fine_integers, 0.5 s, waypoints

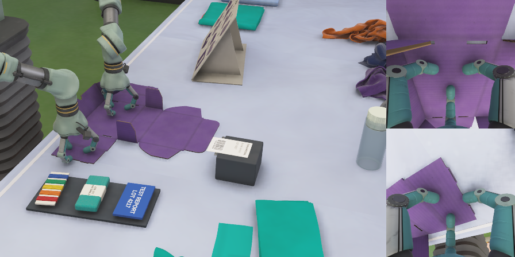R 516 -229 802, 1 9 -100, -89 -45 -5, 46, tips 0 -31 132, 28 16 132, -26 15 132. L 534 51 803, 3 0 -100, 89 46 2, 47, tips 0 31 132, 28 -16 132, -27 -16 133. Base. Camera 1157 -1378 1656, -21 83 -51, 97 26 3
51633,-22874,80203,-26097,16030,577,4626,0,-3084,13248,2777,1592,13243,-2642,1531,13243,53398,5087,80281,16189,26667,230,4700,0,3137,13224,2775,-1580,13233,-2702,-1559,13260,0,0,0

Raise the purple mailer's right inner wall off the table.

51674,-22558,81164,-23735,14461,2771,4550,0,-3089,13247,2546,1494,13256,-2679,1529,13270,53273,5096,78772,16180,26578,304,6031,0,3145,13224,3675,-2281,14133,-3411,-1737,13658,1,3,4
